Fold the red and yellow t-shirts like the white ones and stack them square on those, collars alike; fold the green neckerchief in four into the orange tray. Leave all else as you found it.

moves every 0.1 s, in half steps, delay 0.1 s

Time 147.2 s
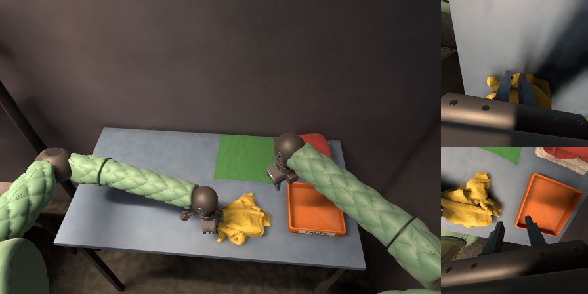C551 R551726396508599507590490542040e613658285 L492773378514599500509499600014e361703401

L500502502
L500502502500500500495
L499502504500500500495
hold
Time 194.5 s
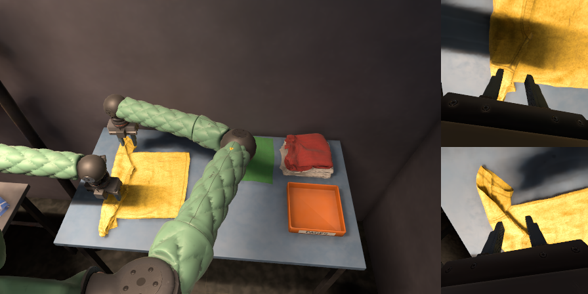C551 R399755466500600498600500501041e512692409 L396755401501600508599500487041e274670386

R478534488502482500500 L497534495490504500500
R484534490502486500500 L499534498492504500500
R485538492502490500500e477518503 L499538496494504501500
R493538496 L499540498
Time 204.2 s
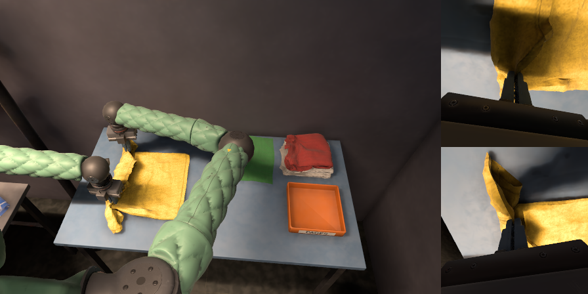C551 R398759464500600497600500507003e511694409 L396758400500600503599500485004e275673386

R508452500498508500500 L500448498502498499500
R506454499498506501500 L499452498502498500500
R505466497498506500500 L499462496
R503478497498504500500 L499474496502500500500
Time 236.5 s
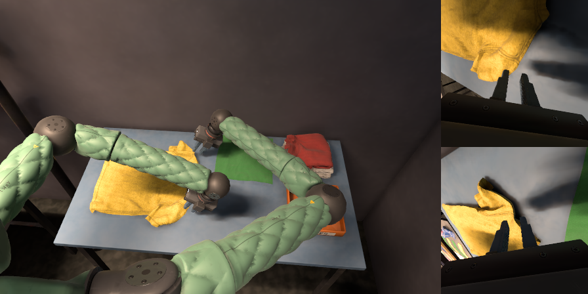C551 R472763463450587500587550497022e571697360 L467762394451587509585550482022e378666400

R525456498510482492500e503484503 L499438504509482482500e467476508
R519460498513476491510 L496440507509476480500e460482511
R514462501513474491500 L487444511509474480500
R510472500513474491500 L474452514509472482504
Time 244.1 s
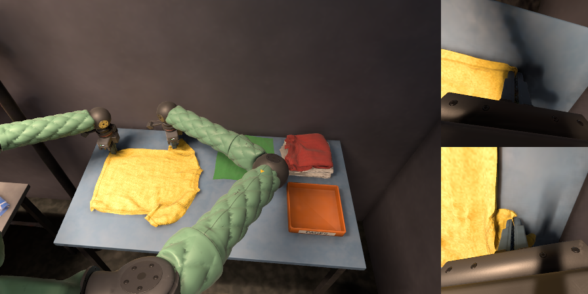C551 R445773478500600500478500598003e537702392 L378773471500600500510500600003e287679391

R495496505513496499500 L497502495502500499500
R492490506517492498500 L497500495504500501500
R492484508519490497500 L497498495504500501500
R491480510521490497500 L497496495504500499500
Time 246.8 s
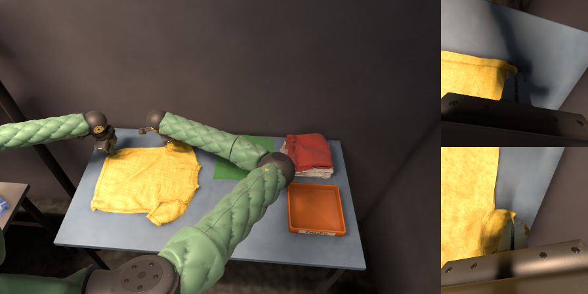C551 R440764482504592539462466586003e542699390 L377770469502599513509487599003e280676388

R498470458507518504500 L498482481513498499500
R496470456507518504500 L498482481513498499500
R495470453509518504500 L496482483513498497500
R495468452511520505500 L497482481515498498500
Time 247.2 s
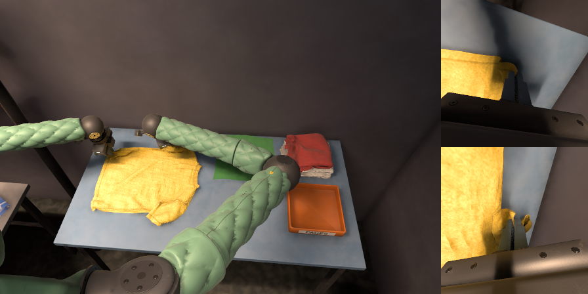C551 R439758474507590543474460588003e545699387 L377766465502597522507478597003e275675386

R496468450511520507500 L497482479517498498500
R494470449509520506500e505502495 L499482479517498498500e487496493
R494476447511522507500 L499484477515498498500
R495484445511522507500 L497488477515498498500
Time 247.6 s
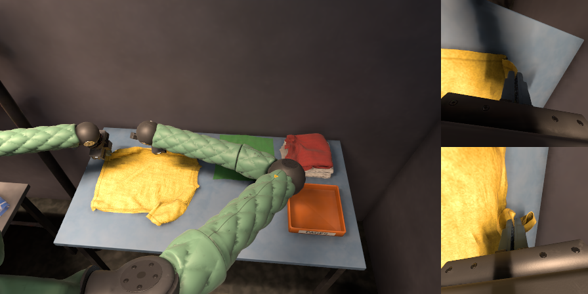C551 R439752463509587549489452587003e548699384 L377763461503594534505466594003e270673383

R497498446511522507500 L497496477517498498500
R496508448513520507500 L499500479517498498500
R497522446512520509500 L497506479517498498500
R494526447512520509500 L497508479516498496500
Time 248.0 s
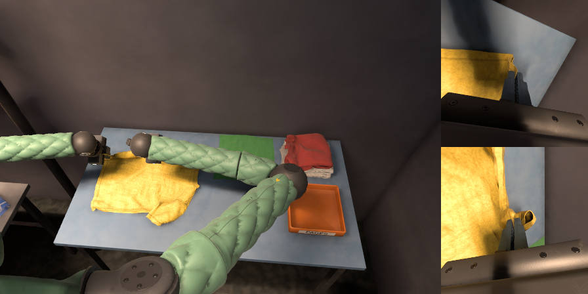C551 R438751452513583554506445583003e550702381 L377762457504589545503455589003e266674380

R494530449510520509500 L497510477516498496500
R495532452510518509500 L497512479515498498500
R497530454511516507500 L498512481515500498500
R497530454511516507500e495530488 L498510481515500498500e496522493
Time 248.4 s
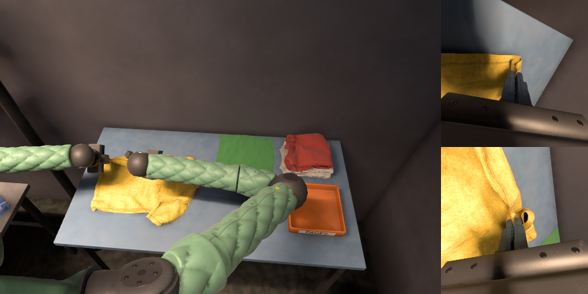C551 R437758441515579559522439576003e550710377 L377764452505583555501445583003e263679376

R496528458510516509500e492528490 L498510481513498497500
R497528460510514509500 L498510483513498499500
R496524464509512506500 L499508485511498499500
R496520468507510506500 L499506485509500498500
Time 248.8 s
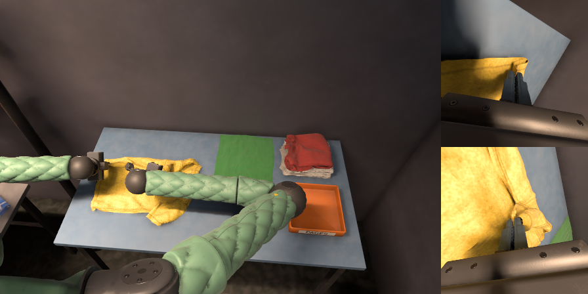C551 R437765432518575563534435568003e550716373 L376767449506577563499437577003e261684374

R497510481505506503500 L498502491507500498500
hold
hold
hold
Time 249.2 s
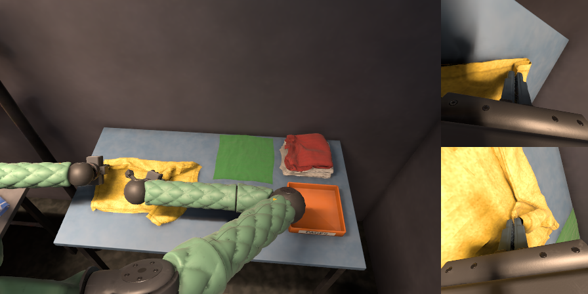C551 R437768428519573565539433564003e550720371 L376768447507574567498433574003e260687372

hold
hold
R501488504500502508500
R501480511498504516500
R505474514498504524500
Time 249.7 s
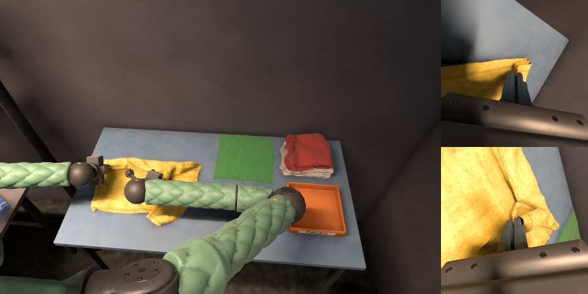C551 R437767429518574565541434564003e551719371 L376768447507574567498433574003e260687373

R506470516499504531500
R508470516498506533500
R508474516498508533500
R509476515498508533500e530478477
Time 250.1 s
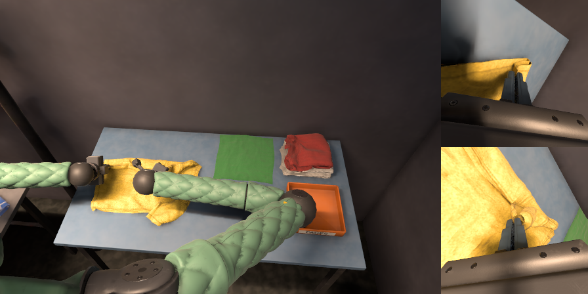C551 R438762432504577563556445563003e558715366 L376768447507574567498433574003e260687372

R509476515496506532500
R509478513496506532500
R510482511497508530500
R510482511497508530500
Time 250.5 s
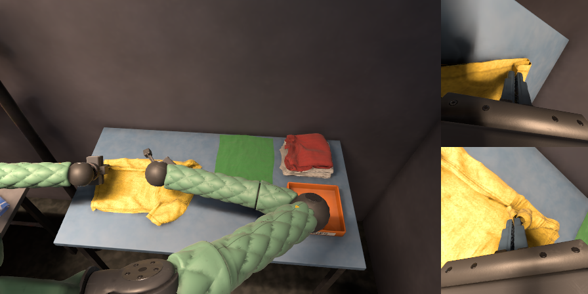C551 R440757436489578562570462560003e565710360 L376768447507574567498433574003e260687372

R510482511497508530500
R510484511496510532500
R510484509494510532500
R511486507494508532500
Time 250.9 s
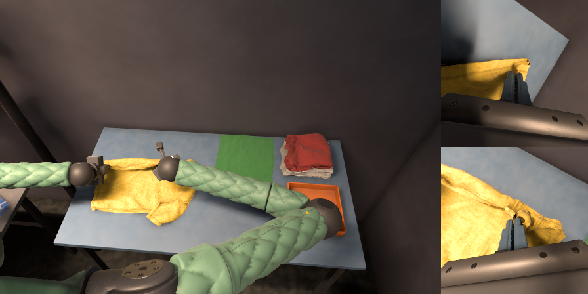C551 R443754439476576561581481556003e571707353 L376768447507574567498433574003e260687372

R513486507495508530500
R509488506496506524500
R505494503496504516500
hold
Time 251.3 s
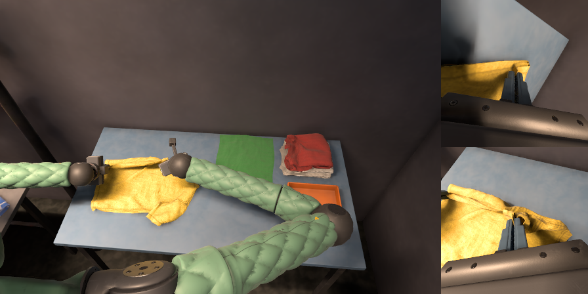C551 R445752440463572559586501552003e576704347 L376768447507574567498433574003e260687372

R499496498
hold
hold
hold
R498502491506498493500
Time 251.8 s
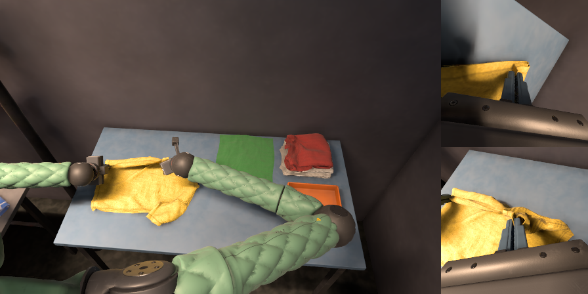C551 R446752441462571559586504551003e576703346 L376768447507574567498433574003e260687372

R495506486510494484500
R492510484512492476500
R490514481512490470500e482516524
R491516479512490468500
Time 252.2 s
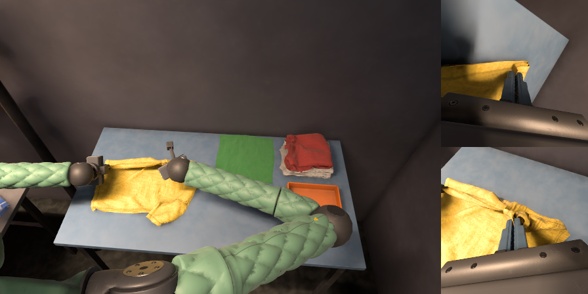C551 R445754438468572562583489555003e575705347 L376768447507574567498433574003e260687372

R492514482512490468500
R492516484508490467500
R492518484506490467500
R489518485506488467500
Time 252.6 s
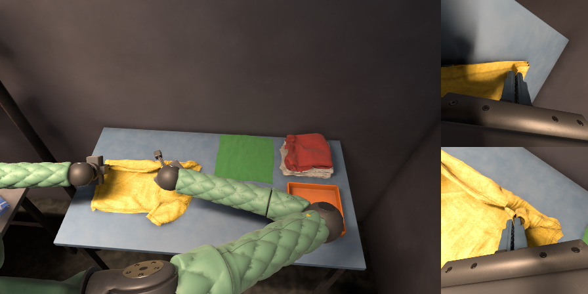C551 R443758435481573565573466559003e571709352 L376768447507574567498433574003e260687372

R489518485504488466500
R491518487504490466500
R491518487502490466500
R491518487500488465500
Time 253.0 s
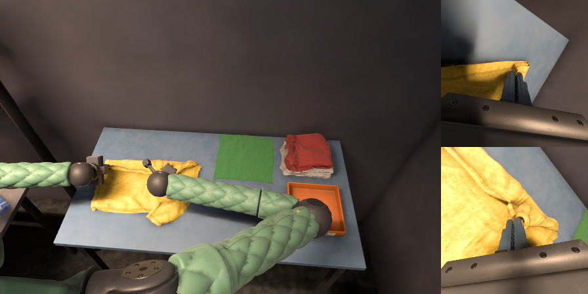C551 R442763432494574567557447563003e565713357 L376768447507574567498433574003e260687372

R490518489500490467500e464514536
R492514492500492473500
R495506497500496484500
R497504495498498491500
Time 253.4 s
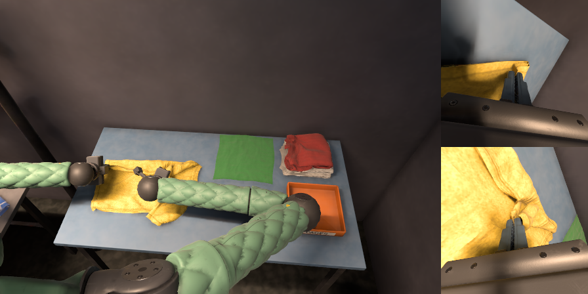C551 R440767431505574567539437567003e559716363 L376769447507574567498433574003e260687372

hold
hold
hold
R500492500502500500509 L498492501500500500509
R501488504502500500517 L499488504500500500517
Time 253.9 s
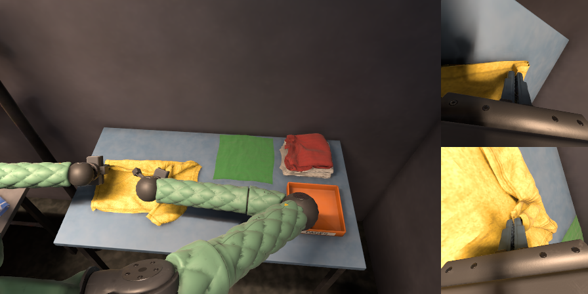C551 R440768430507575566538437568003e558717364 L376768447507574567498433574003e260687372

R503488505 L499488504
R501490504 L499492504
R500492502 L497494503
L498494500
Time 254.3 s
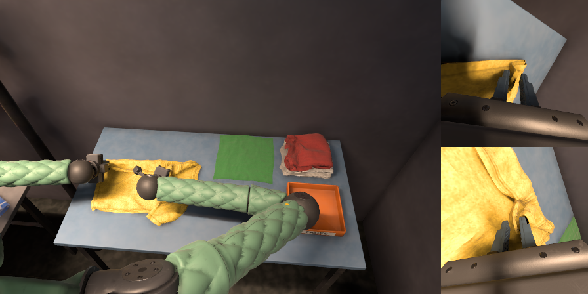C551 R440766432507574567538436567020e558716364 L376767449507574567498433574020e260686373

R495494486 L497494487
R492490473500500500503 L497492472500500500503
R491486463 L496486458
R493482455498500500505 L494480451496500501504e489490493
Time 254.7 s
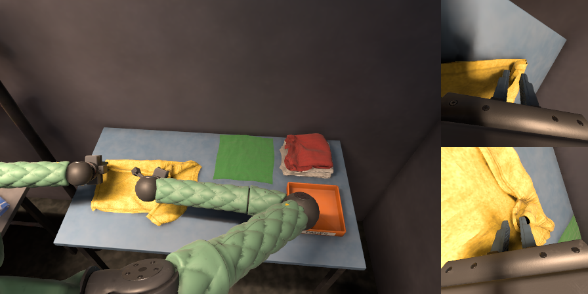C551 R440765429506574567538436567020e558716364 L376766446507574567498433574020e259686372

R495474453494500501500 L494474451489502503500e492472500
R498468456487500501500 L495468455483504504500
R500468465485500501500 L496468456478504505500
R501468471485500501503 L495468453474504504505
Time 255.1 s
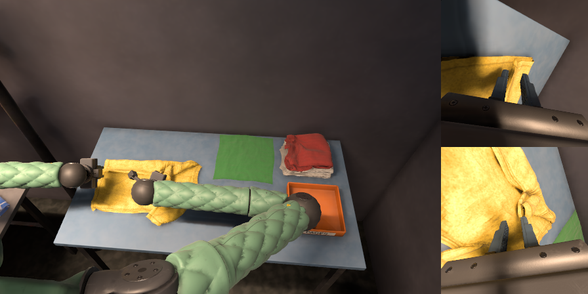C551 R439759419506578562538441571025e559715364 L375760435506580559501441580024e256680371

R505472479485500502500 L495472453474504506500
R509472482484498504500 L496474450472504505503
R512478484482498506500 L496478448472502503500
R515478487482498508500e522468493 L496478448470502503503e503470505
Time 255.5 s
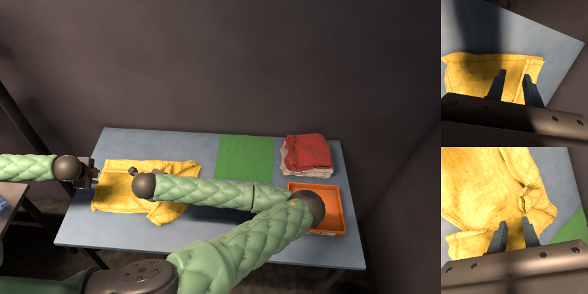C551 R441754415503585553539450578028e562711363 L374755425504591542505458590032e255673371

R515480489481498510500 L497482446470504505500
R516480492483498510503 L496484450472504503500
R512486493486498507500 L496488460477504503500
R507490496491498504500 L496490474483502502500
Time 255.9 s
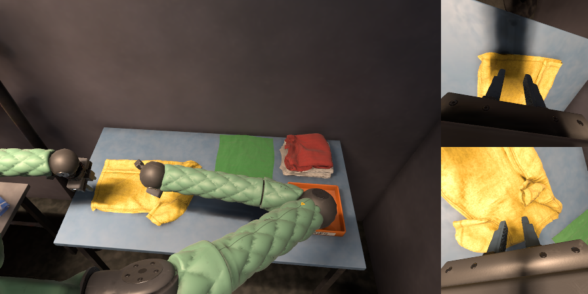C551 R444751413497591542540462583028e567704360 L374752415503597525508475597035e254667371

L499494487
R500496498
hold
hold
hold
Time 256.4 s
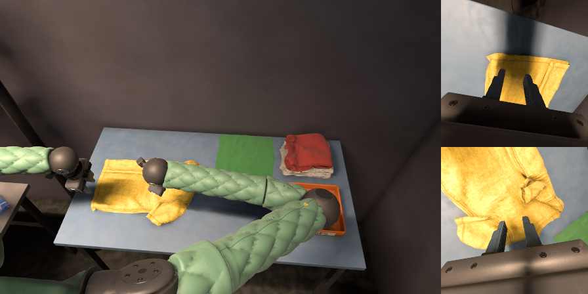C551 R445750413495592538540467585031e569702359 L374751412502598517509483598035e254666372

hold
R497498503497510503500
R498498510494518507500
R497498514492524508500
R496496516490530508497
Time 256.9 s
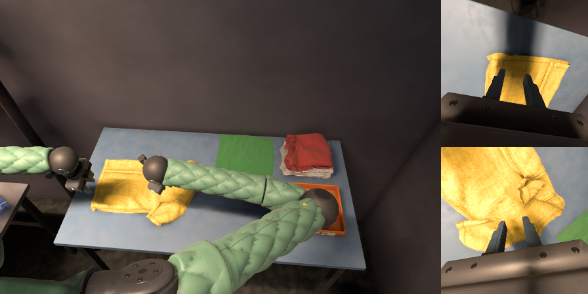C551 R445750415496593536549471582031e568703360 L374751412502598517509483598035e254666372

R496496516488534507500
R496498517489534510500
R496498517490532508500
R494496515490532508500
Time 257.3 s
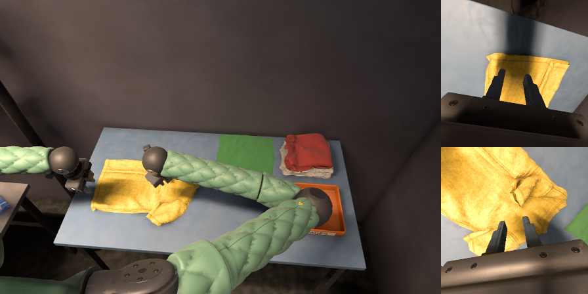C551 R445750419497596529569481569031e565706362 L374751412502598517509483598035e254666372

R494494517490534508500
R496498517490534506500
R496498517490534506500e479512518
R496498517492536506500
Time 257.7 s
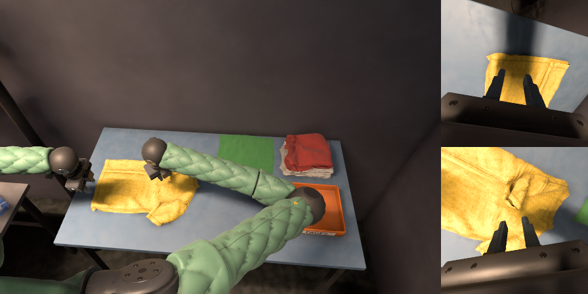C551 R444750423499598521586490551028e561709365 L374751412502598517509482598035e254666372

R496500516493534504500
R494504515491534504500
R494504517491534504500
R494504517493534504500
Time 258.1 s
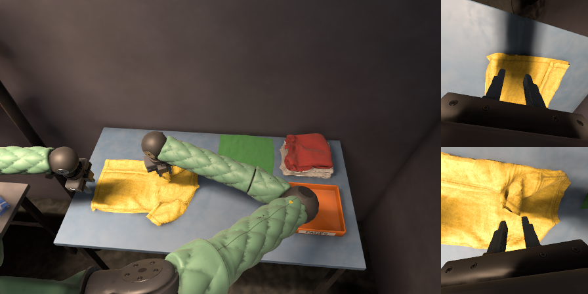C551 R443751427499599515596496527028e558712368 L374751412502598517509483598035e254666372

R496508517493534504500
R494508515491534502500
R496510516491534502500
R494512515491534502500
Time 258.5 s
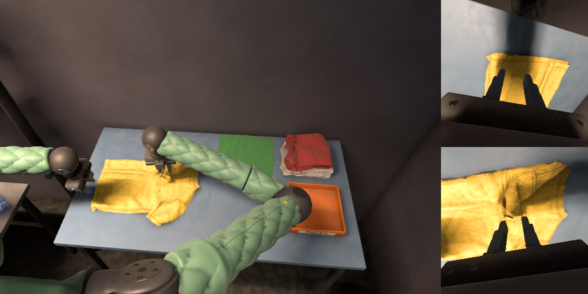C551 R442753431500600508600500501028e554716370 L374751412502598517509483598035e254666372

R494520515491534502500
R496526516492532500500
R498528510494524501500
R499526504496514501500
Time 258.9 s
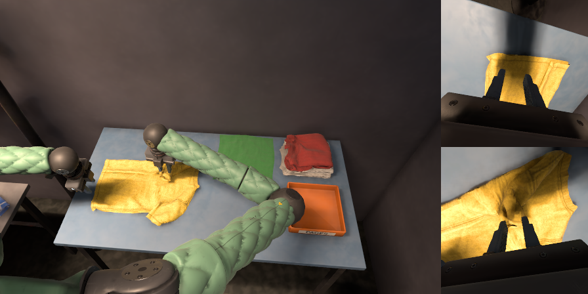C551 R441758435500600502597500477028e550720371 L374751412502598517509483598035e254666372

R500514500e490504506
R498502500
hold
hold
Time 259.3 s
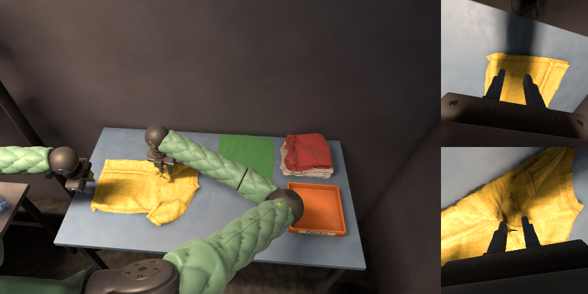C551 R441762435500600500596500473028e549722371 L374751412502598517509482598035e254666372

R499500498
R499504498
R497508497
R497510495
R497510495
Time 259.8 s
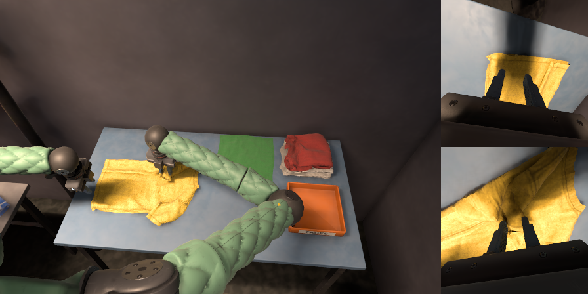C551 R441763435500600500596500473028e549722371 L374751412502598517509483598035e254666372

R497510497
R497508497
R497504497
hold
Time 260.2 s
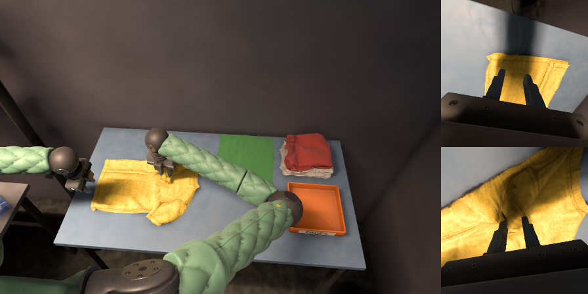C551 R441766435500600500596500473028e548723370 L374751412502598517509483598035e254666372

hold
hold
R500498498500500500492
R503498497500500500490
R505496497
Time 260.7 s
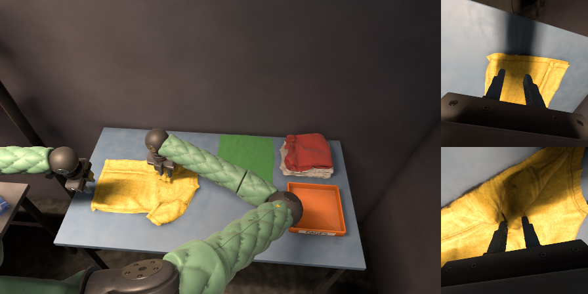C551 R441766435500600500596500473028e548723370 L374751412502598517509483598035e254666372

R504496499500500500491
R504496499500500500491
R503496497
R503496497500500500495
